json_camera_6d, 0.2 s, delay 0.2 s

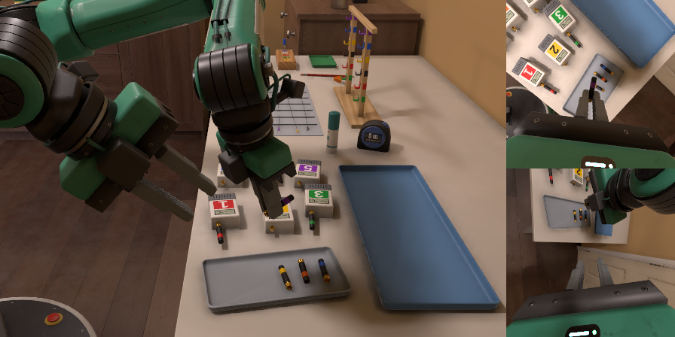R -63 29 530, 66 52 54, 67 -74 -11, 26. L 25 53 727, 24 77 59, 54 40 -74, 9. Camera 506, 0 -89 -46
{"right": {"position": [-0.063, 0.029, 0.530], "rotation": [-0.341, -0.439, 0.831, 0.668, -0.735, -0.114], "gripper": 0.026}, "left": {"position": [0.025, 0.053, 0.727], "rotation": [0.804, -0.502, 0.318, 0.542, 0.399, -0.740], "gripper": 0.009}}

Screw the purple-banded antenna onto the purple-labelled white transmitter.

{"right": {"position": [-0.063, 0.029, 0.530], "rotation": [-0.341, -0.439, 0.831, 0.668, -0.736, -0.114], "gripper": 0.026}, "left": {"position": [0.024, 0.039, 0.726], "rotation": [0.190, -0.788, 0.586, 0.978, 0.103, -0.179], "gripper": 0.000}}
